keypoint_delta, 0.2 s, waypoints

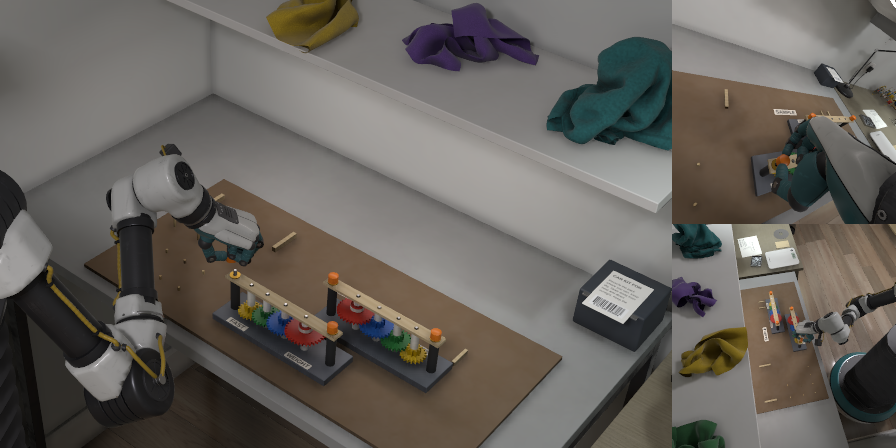R -110 1144 1424, -3 99 10, 97 0 25, 4, tips 18 32 107, 18 59 108, 6 45 63, -10 43 56, -22 42 51. Base. Camera 1263, 3 60 80, 100 -5 0

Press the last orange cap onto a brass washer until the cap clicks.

R506498497504501502495501499t501509496i502490495m500500500r500499500l501500500 B500500500
